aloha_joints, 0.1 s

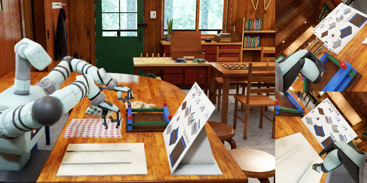R joints 109 72 -71 128 110 -96 103, 458 -123 1151, 0 0 -100, 99 17 0, 18, tips 12 18 105, 13 61 106, 6 36 62. L joints 104 103 -89 133 72 -51 82, 506 272 1128, 32 -12 -94, -94 10 -33, 0, tips 18 -37 67, 15 -38 104, 6 -37 63. Torso joints 259. Base. Camera 596 -1439 1626, -3 97 -24, 100 3 0
[1.822, 1.799, -1.557, 2.322, 1.259, -0.891, 1.424, 0.00, 0.018, -0.037, 0.067, 0.015, -0.038, 0.104, 0.006, -0.037, 0.063, 1.894, 1.250, -1.232, 2.233, 1.914, -1.668, 1.798, 0.22, 0.012, 0.018, 0.105, 0.013, 0.061, 0.106, 0.006, 0.036, 0.062, 0.259, 0.000, 0.000, 0.000]

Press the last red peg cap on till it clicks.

[1.802, 1.713, -1.537, 2.343, 1.190, -0.919, 1.526, 0.00, 0.018, -0.037, 0.067, 0.015, -0.040, 0.104, 0.006, -0.037, 0.062, 1.894, 1.250, -1.232, 2.233, 1.915, -1.668, 1.799, 0.23, 0.012, 0.017, 0.105, 0.013, 0.061, 0.106, 0.006, 0.036, 0.062, 0.260, 0.000, 0.000, 0.000]
